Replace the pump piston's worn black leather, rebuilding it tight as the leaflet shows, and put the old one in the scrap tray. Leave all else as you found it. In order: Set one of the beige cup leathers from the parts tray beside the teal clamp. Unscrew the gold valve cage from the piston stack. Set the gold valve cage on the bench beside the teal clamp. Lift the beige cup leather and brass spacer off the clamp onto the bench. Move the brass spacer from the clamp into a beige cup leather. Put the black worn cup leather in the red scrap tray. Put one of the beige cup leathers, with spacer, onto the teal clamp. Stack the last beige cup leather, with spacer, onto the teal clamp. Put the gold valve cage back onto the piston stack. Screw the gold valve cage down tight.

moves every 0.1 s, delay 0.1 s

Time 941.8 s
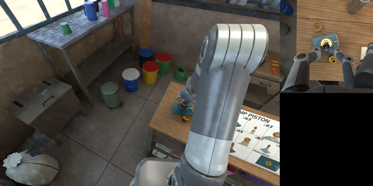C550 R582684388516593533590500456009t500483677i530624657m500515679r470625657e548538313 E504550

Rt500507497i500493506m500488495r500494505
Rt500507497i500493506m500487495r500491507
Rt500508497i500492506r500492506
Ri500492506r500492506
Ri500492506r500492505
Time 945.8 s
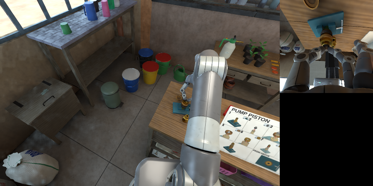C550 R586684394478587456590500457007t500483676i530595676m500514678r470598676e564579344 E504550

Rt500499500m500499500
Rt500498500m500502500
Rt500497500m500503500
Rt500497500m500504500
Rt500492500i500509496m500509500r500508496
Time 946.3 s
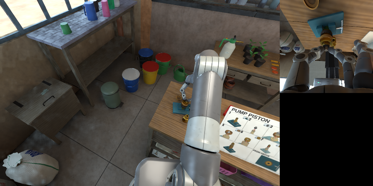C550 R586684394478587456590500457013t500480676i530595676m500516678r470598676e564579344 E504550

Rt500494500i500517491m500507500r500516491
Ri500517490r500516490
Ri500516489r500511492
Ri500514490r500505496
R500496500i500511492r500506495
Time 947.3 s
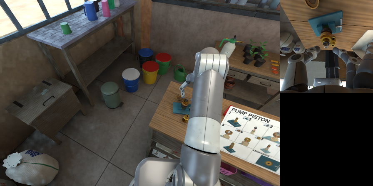C550 R585681393480589458590500457046t500465676i530624658m500534678r470614666e563575343 E504550

R498494498513496494500
R498495497514496493500r500512490
R498495498515496494500r500510491
R499495498515496494500
R499495497515496494500
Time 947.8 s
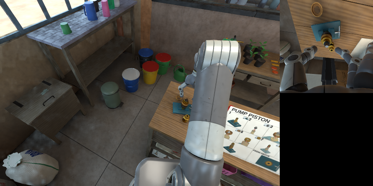C550 R585679393493598481593500464058t500458676i530624657m500540678r470622660e557557332 E504550

R499496497515496495500r500505496
R499497498511497496500
R500498499505499498500r500503497
hold
Rr500499501
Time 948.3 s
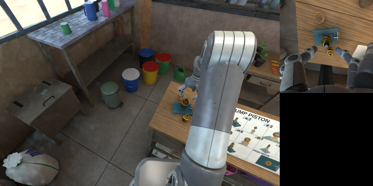C550 R585677393500600500595500469058t500458676i530624657m500540678r470625656e554546322 E504550

hold
R500500500
R500502500500499500500
R500510500
R500520500
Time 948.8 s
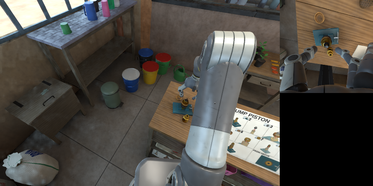C550 R585678393500600500595500470058t500458676i530624657m500540678r470624657e554546322 E504550

R500527500
R500529500
R500524500
R500516500
R500509500
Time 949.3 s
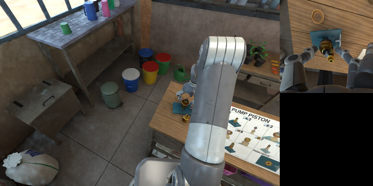C550 R585692393500600499595500470058t500458676i530624657m500540678r470624657e555553328 E504550

R500504499
hold
hold
Rt500509500m500491500
Rt500513500m500487500
Rt500502499m500498499
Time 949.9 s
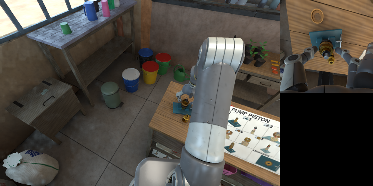C550 R585693393500600500595500470055t500460676i530624657m500538678r470624657e556554329 E504550

Rt500509497i500497502m500487496r500497502
Rt500520493i500493506m500469488r500494505
Rt500531488i500492506m500454479r500492506
Ri500492506r500492506
Rt500531489i500492506m500455480r500492506
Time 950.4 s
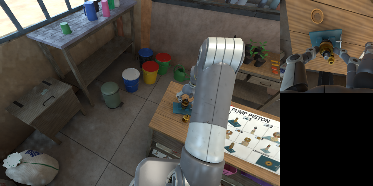C550 R585693392500600500595500470042t500466675i530619662m500531677r470619662e556554329 E504550

Ri500492505r500492505
Ri500492505m500455479r500492505
Ri500492505r500492505
R500494500i500492505r500492505
R500485500i500492505r500492505
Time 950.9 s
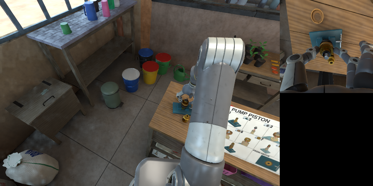C550 R585693393500600500595500470042t500466675i530606670m500532677r470607670e556554329 E504550

R500476500i500492504r500491504e499487488
R500470500e499485486
R500467500500503500500
R501465500500507500500i500498501r500499501
R508474502500511500500
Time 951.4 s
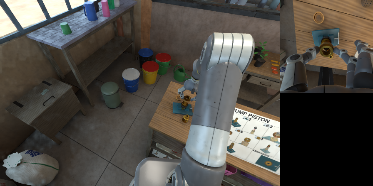C550 R585681393500600500595500468042t500466675i530596676m500532677r470595676e554547323 E504550

R522493506500514500500
R532513508499516500500
R534525509499518500500
R532530508500518500500
R532531507501517500500
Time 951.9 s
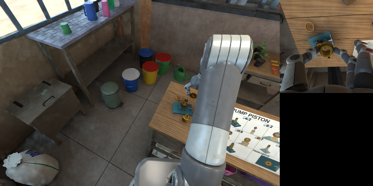C550 R596680396500600499582500443042t500466675i530595676m500532677r470595676e557551327 E504550

R532532508501517500500
R532533508501518499500
R528535507501518499500
R522538505501517500500
R516538503501516500500
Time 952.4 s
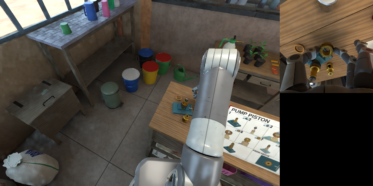C550 R614698400500600499558500419042t500466675i530595676m500532677r470595676e566569338 E504550

R509533502501513499500
R503523501501508499500
R499514500
R500507500
hold
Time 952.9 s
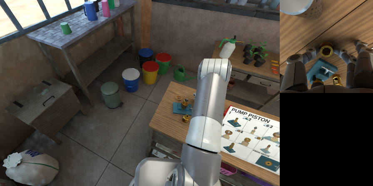C550 R618714401500600500541500409042t500466675i530595676m500532677r470595676e569581344 E504550

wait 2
R500500500t500523493m500464487
Rt500508498m500487497
Rt500499500m500501500
Rt500498500m500502500
Rt500497500m500503500
Rt500497500m500504500
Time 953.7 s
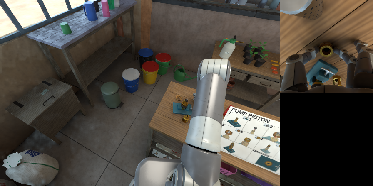C550 R618715401500600500541500409046t500464675i530595676m500533678r470595676e569581344 E504550

Rt500495500i500514492m500506500r500514492
Ri500517491m500507500r500517491
Ri500519488m500506501r500519488
Ri500515489r500516489
R500499500i500512490m500503501r500512490
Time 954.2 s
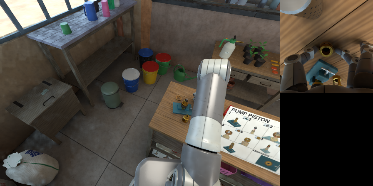C550 R618715401500600500541500409057t500459675i530611667m500539677r470611668e569581344 E504550

R500490500i500508493m500503501r500508494
R499479500t500503500i500505496m500497500r500503497e499485493
R499470499501495498500t500504501m500495500
R497467498502489496500m500495500
R491467498503486494500t500503500i500500501m500495499
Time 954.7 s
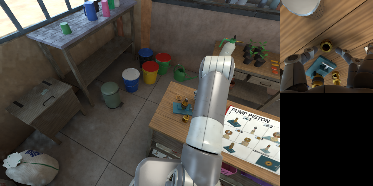C550 R618706401501600501544500410056t500460675i530625657m500539678r470621660e568575341 E504550

R485469496503484493500t500510498i500495504m500484496r500500499
R479473494503484494500t500501500i500500501m500499500r500505496
R474478493504484494500t500498500i500501499r500503497
R471481492505484494500t500496501r500503497
R470481491505484495500r500505496
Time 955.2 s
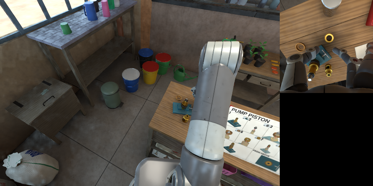C550 R609691399512599511569500427045t500465675i530623658m500533678r470621661e558556331 E504550

R471481491505484495500r500503497
R471481491506484496500
R470481492506483496500r500505496
R472483491506484497500r500505496
R476491492505486498500
